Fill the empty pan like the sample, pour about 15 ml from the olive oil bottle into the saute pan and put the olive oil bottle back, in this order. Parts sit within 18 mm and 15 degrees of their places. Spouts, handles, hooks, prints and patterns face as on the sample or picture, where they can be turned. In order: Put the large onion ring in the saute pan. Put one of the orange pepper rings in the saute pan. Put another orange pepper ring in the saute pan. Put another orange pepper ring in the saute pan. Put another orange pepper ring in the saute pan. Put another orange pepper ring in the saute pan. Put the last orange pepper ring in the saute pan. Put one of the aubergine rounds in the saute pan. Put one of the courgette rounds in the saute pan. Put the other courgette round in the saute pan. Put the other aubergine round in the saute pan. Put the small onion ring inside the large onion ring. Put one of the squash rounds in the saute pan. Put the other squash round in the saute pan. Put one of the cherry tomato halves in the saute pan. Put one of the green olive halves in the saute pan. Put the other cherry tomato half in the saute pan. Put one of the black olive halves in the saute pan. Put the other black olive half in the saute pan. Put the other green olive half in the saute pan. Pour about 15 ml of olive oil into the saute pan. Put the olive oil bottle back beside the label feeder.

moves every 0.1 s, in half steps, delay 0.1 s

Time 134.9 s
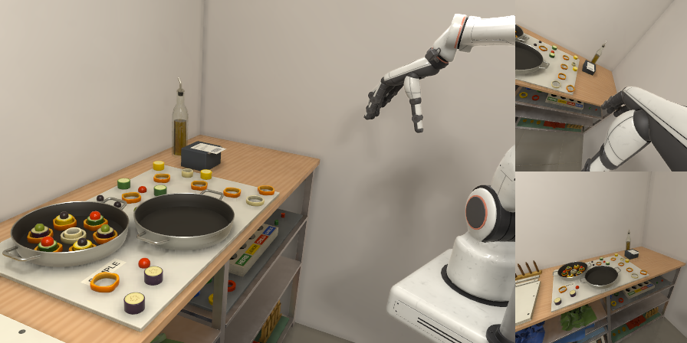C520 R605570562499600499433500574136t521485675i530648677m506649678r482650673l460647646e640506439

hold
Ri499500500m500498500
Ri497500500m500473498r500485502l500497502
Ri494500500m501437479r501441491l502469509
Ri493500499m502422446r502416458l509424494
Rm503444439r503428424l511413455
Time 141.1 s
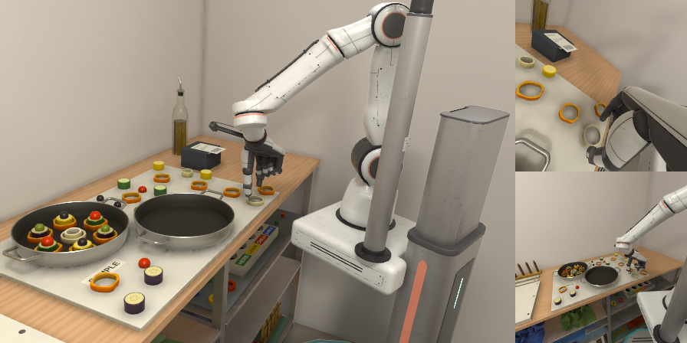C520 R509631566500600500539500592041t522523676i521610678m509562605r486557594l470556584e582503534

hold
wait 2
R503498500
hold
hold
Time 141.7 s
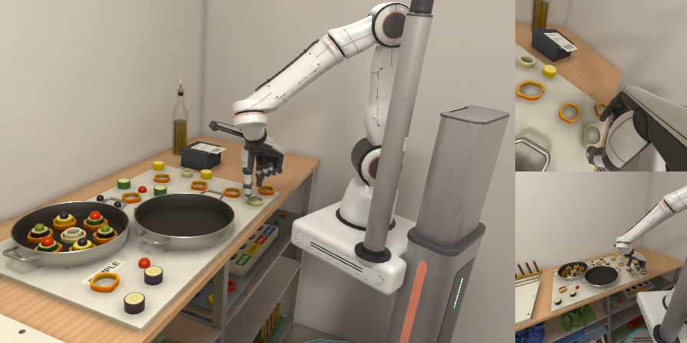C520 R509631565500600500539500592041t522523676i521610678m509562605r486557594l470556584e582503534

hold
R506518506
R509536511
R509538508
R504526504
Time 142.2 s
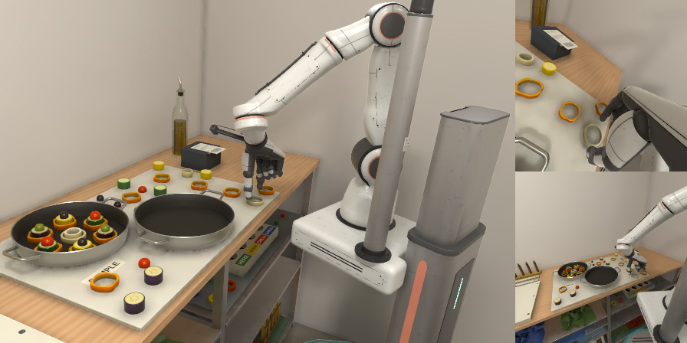C520 R509635566500600500539500592041t522523676i521610678m509562605r486557594l470556584e580504534

R501516501
R501512501
R500510500
R501508499
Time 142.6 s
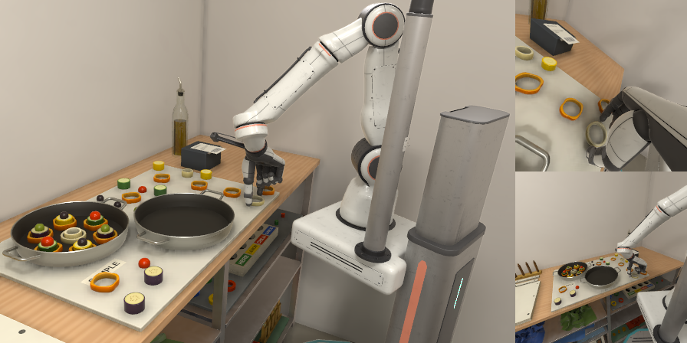C520 R510640567500600500539500592041t522523676i521610678m509562605r486557594l470556584e576504534

R503504500
hold
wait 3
R501504501
R501508501
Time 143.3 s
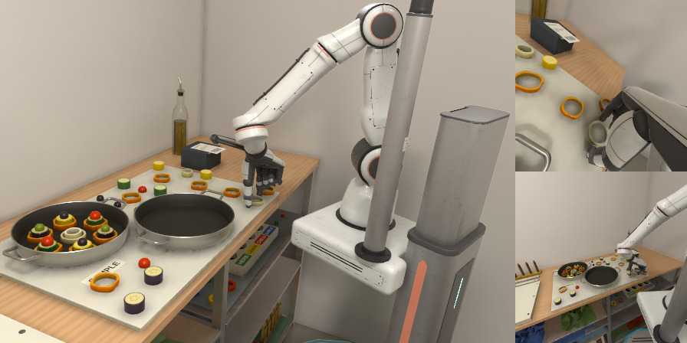C520 R510641567500600500539500592041t522523676i522610678m509562605r486557594l470556584e575504534

hold
Ri500501500
hold
Rt499499501
Rt500503501i500499501
R506502503t500509500i500493500
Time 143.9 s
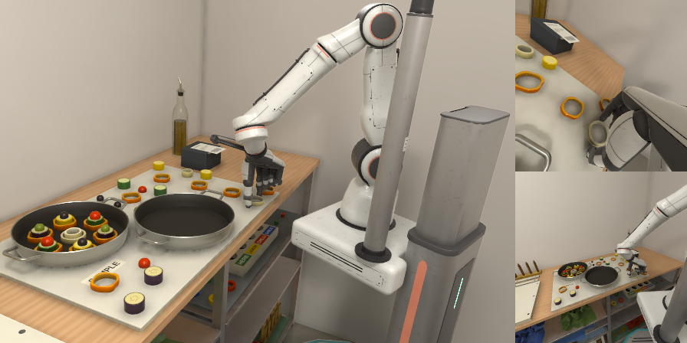C520 R510641567500600500539500592040t522524677i521610678m509562605r486557594l470556584e575504534

R508500503t500512500i500489500
R508500503t500506500i500489500
R504500501t500501500i500499500
Rt500505499i501497499m500500499r500500498l500500499
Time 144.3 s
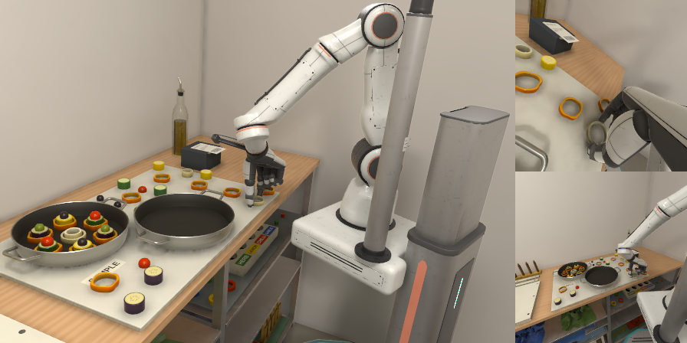C520 R510641567500600500539500592032t522529677i521604679m509562605r486557594l470556584e576504534

Rt500510498i501494499m500500495r500500496l500500496
Rt500511498i501492499r500500496l501501496
Rt501511498i501490499m500500495r500500496l501501496
Ri501489498m500500496r500500496l501501496
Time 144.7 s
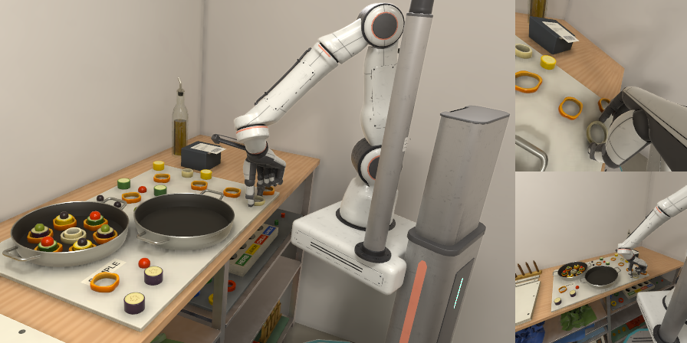C520 R510641567500600500539500592030t521531677i522605678m509562600r486557590l470556581e576504534

Rt501510498m500500496r500500496
R500496500m500500496r500501496l500501497
R499478499m500500496r500501496l500501497
R494458494m500500496r500501496l500501497
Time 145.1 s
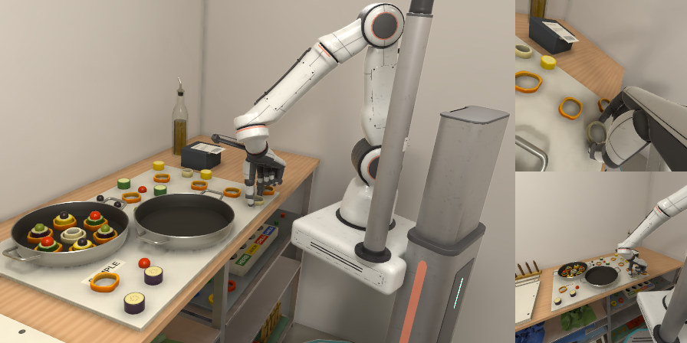C520 R510641567500600500539500592029t522532676i522603678m509562596r486557586l470557577e576504534

R477440475m500500496r500501496l500501497
R455434452
R438446435m500501497r499502498l500501498
R429466427
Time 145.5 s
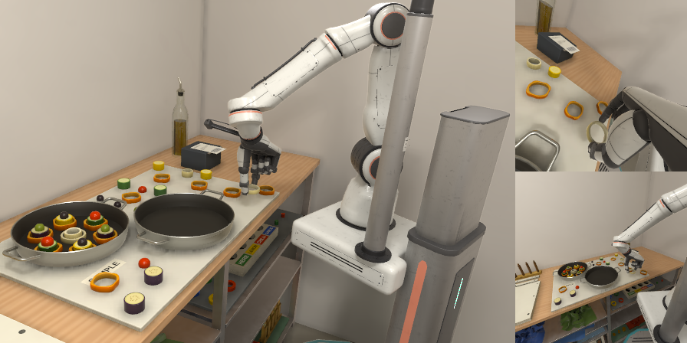C520 R503627560500600500539500592029t522532676i522603678m509562591r486558581l469559573e580503534

R425482423
R423488421m500501499r500502499
R423494421
R425500423
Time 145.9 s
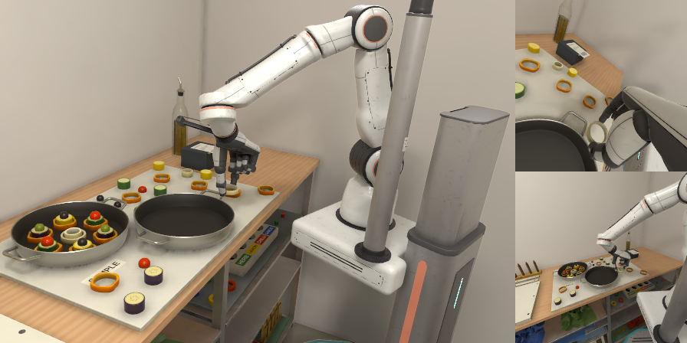C520 R487623543501600501539499592030t522532676i522603678m509563589r486561580l469559572e567506530

R423504421
R425510423
R428522425
R433534431
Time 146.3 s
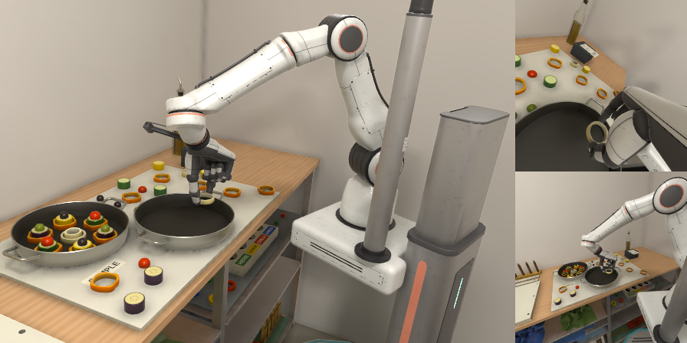C520 R471625526501600501539499592030t522532676i522603678m509564589r486561580l469559572e551512522

R455538455
R477534477
R494520494
hold
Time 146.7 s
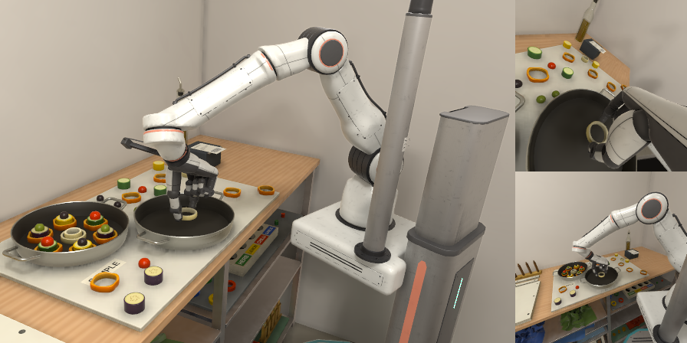C520 R462632517501600501539499592030t522532676i522603678m509564589r486561580l469559572e540520516

hold
hold
R499514501
R496530504
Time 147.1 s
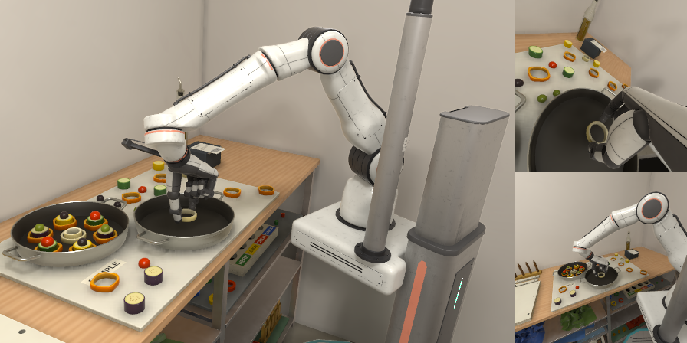C520 R462633517500600500539500592030t522532676i522603678m509564589r486561580l469559572e540520516

R496530504
R500518503t501507499i500493499
R503510500t500502500i500498500
R503504500t500499500i500501500
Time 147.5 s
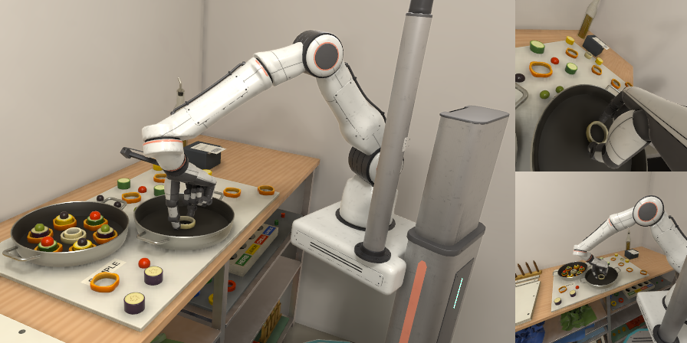C520 R461639518501600500539500592030t522532676i521603678m509564589r486561580l469559572e537522516

Rt500499500
Rt500498500i500502500
Rt500498500i500502500
Rt500494500i500505500m500499503r500499502l500499502
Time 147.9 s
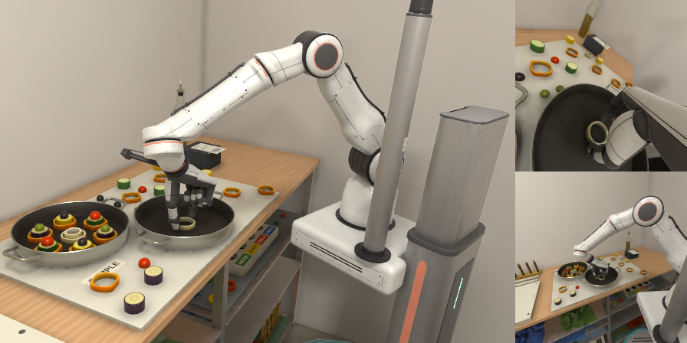C520 R461639518500600500539500592034t522529677i521606678m509564589r486561580l469559572e537522516

Rm500499508r500500505
Ri500502500m500497511r500498505l501497507
R503496503t500498500m500498510r500495506l501499504
R504480504m500500508r500497508l501498508
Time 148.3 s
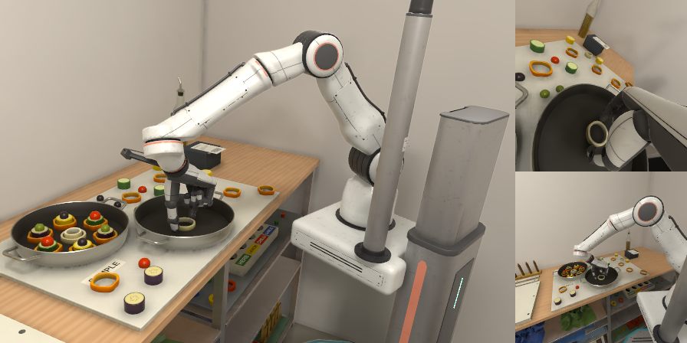C520 R461639518500600500539500592040t522524677i521610678m509561598r486560585l469557577e537522516

R507458510m500501505
R519444535m500501503r500501505l501499505
R533444564m500500502r500500503
R543454585l501500502
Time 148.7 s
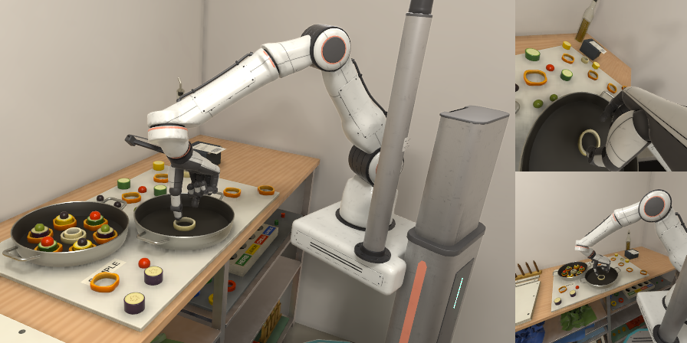C520 R463632521500600500539500592041t522523677i522610678m509562604r486557592l469556583e542519518

R547470595
R548482599
R548490596
R548496596
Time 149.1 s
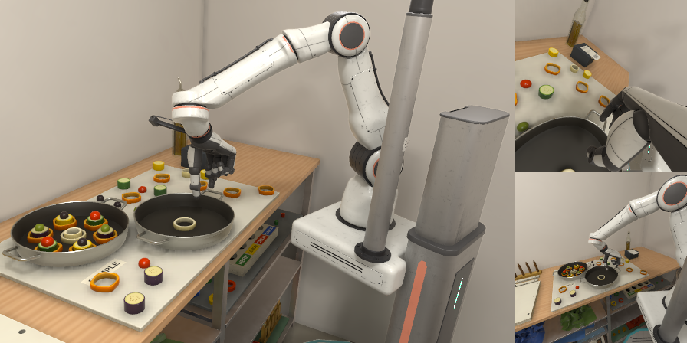C520 R473624543500600499538501592041t522523677i522610678m509562605r486557594l470556585e554511527

R550500600
R550504600
R548510599
R546522590
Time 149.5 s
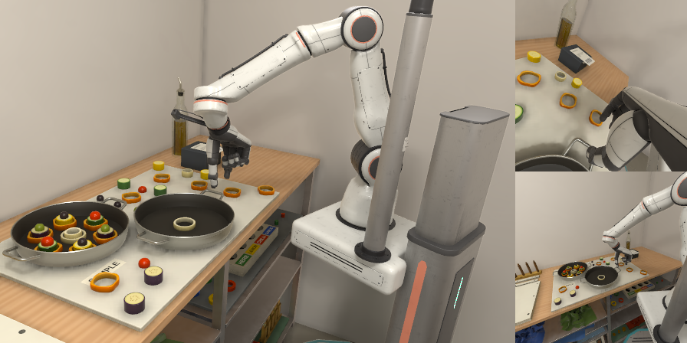C520 R482624562500600498538501592041t522523677i522610678m509562605r486557594l470556585e563507533

R541534583
R528538556
R516536530
R506522508
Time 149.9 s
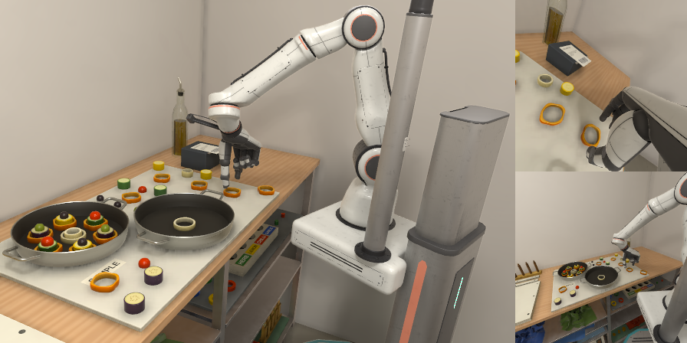C520 R491631579500600498539502592041t522523677i522610678m509562606r486557594l470556585e566506537

hold
hold
hold
R503516500
